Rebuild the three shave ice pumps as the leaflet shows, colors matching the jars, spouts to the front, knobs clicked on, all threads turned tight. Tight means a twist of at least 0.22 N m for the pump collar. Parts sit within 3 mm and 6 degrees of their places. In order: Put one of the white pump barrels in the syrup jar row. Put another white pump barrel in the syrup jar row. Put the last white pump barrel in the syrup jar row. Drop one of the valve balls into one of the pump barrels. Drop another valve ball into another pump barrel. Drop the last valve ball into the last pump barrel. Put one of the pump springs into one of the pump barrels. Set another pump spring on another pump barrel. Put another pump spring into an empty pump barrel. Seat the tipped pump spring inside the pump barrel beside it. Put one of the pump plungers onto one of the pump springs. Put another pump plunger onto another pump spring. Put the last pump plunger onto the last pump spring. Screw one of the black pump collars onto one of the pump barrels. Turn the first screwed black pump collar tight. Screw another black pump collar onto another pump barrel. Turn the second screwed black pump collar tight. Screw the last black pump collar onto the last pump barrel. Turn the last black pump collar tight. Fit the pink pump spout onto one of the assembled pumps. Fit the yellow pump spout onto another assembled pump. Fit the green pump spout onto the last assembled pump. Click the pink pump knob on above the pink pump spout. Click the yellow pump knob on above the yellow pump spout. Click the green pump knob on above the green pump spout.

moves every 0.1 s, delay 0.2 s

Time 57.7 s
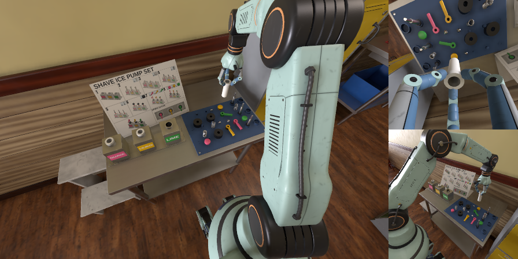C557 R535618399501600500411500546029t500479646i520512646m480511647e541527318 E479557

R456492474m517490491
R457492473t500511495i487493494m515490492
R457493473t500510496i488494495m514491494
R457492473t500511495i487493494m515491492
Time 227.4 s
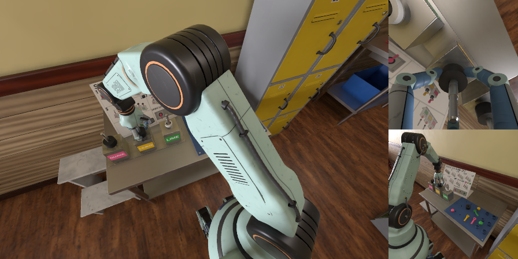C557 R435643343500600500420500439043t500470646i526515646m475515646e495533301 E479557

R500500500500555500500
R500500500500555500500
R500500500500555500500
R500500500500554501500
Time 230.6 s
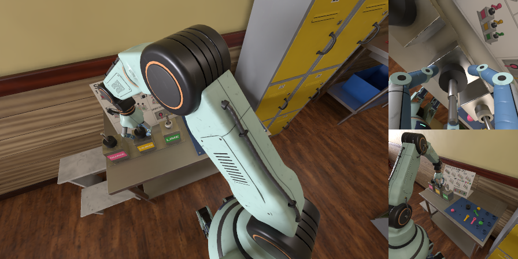C557 R435643343500600500562500579059t500462646i532519647m467519647e495533301 E479557

R500500500500450500500
R500500500500450500500
R500500500500450500500
R500500500500450500500
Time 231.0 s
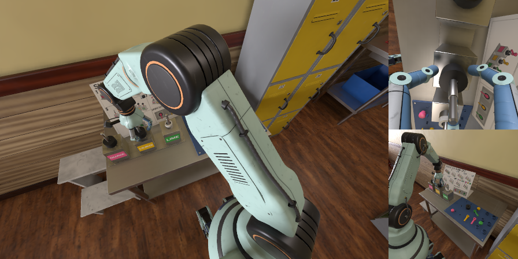C557 R435643343500600500491500600059t500462646i532519647m467519647e495533301 E479557

R500500500500451500500
R500500500500450500500
R500500500500450500500
R499500500500450499500t500504500i496498500m505497500
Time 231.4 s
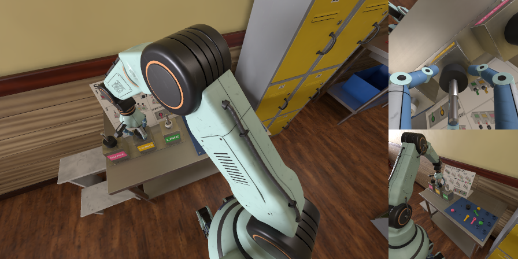C557 R435643343500600500426500567059t500462646i532519647m467519647e495533301 E479557

R499500500501450499500
R500500500500457500500t500504500i496498500
R501500500500476500500t500504500i496497500m505497500
Rt500504500i496497500m505498500
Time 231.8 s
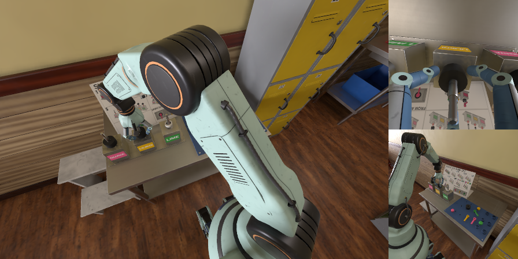C557 R435643343500600500400500496053t500465646i530517647m470517647e495533301 E479557

R500500500500499500500t500504500i496497500m505497500
Rt500504501i499500500m500500499
Rt500503499i495497498m506497498
R500500500500506500500t500508497i488493495m513493495
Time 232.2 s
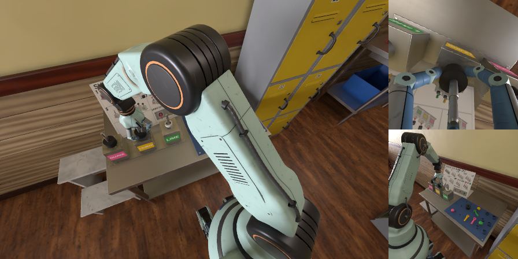C557 R435643344500600500403500475046t500469647i527515647m473515647e495533301 E479557

R499500500500523500500t500513495i481489492m520489492
R500500500500539500500t500513495i481490492
R500500499500545500500m518489492
R500500499500545500500
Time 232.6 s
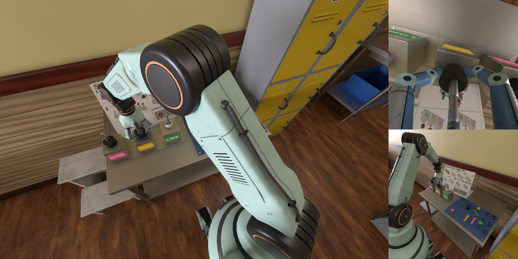C557 R435643344500600500400500498043t500470646i526514646m475515646e495533301 E479557

R500500500500545500500
R500500500500546501500
R500500500500546501500
R500500500500544500500
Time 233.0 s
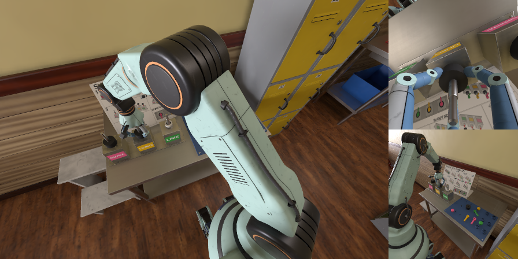C557 R435643343500600500422500562043t500471646i526514646m475514646e495533301 E479557

R500500500500538500500
R500500500500531500500
R500500500500529500500
R500500500500528500500
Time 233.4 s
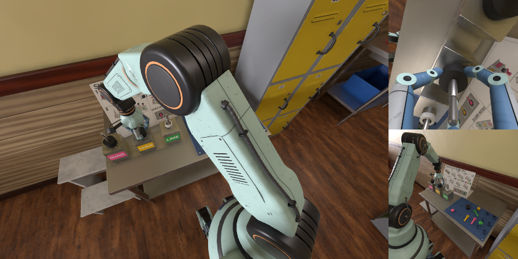C557 R435643343500600500472500596043t500471646i526514646m475515646e495533301 E479557

R500500500500528501500i481492492
R500500500500529501500
R500500500500529500500
R499500500500527500500i479494492m516487492
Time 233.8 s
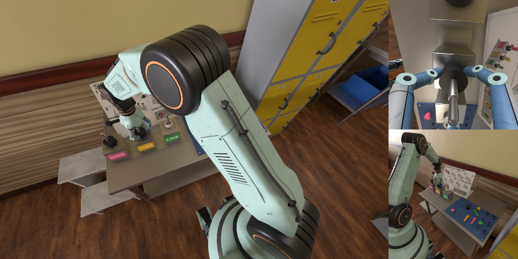C557 R435643343500600500514500599043t500471646i527513646m476516646e495533301 E479557

R500500500500496500500i477497492m513485493
Rt500513495i476499492m512482493
hold
hold
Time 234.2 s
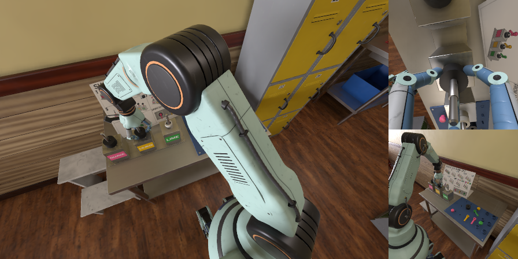C557 R435643343500600500527500596043t500471646i527513646m476516646e495533301 E479557

hold
Rt500511496i484494494m513489494
R501499500t500504499i493499498m505495498
Rt500499500i501501500m499500500
Rt500497500i502502500m497501500
Rt500496500i504503500m496502500
Rt500491500i507506500m491504500
Rt500493500
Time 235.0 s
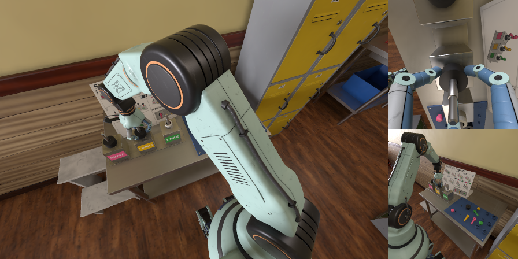C557 R435643343500600500527500596048t500468646i529514646m474517647e495533301 E479557

Ri503504500m495502500
R500498500
R500489500m499500500
R501478500
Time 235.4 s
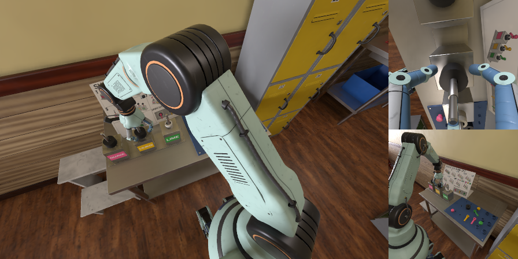C557 R435643343500600500527500596063t500461646i535519647m466520647e495533301 E479557

R505466502500497500500
R510459505500493500500
R521461511500486500500
R532470516500480500500
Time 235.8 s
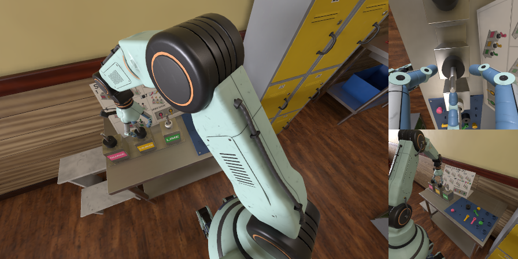C557 R437631344500600500524500597064t500460646i534520647m466520647e498529299 E479557

R541485520500475499500
R545499521500471499500
R545509522500470499500
R544514522500471499500
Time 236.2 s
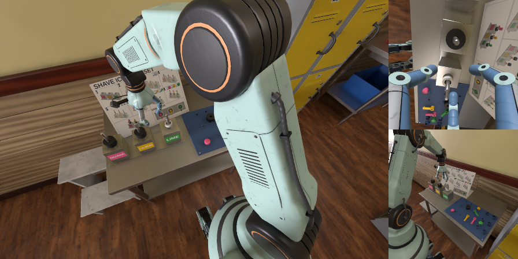C557 R451621352500600500491500600064t500460646i534520647m465520647e508522298 E479557

R544517521500472499500
R544519521500472499500
R543520521500472500500
R543520521500471500500
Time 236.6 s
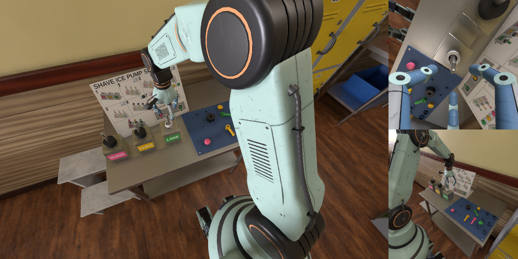C557 R471627361500600500450500587064t500460646i534520647m465520647e516520301 E479557

R544520521500471499500
R543519521501472499500
R543520520501472499500
R543520520500472499500
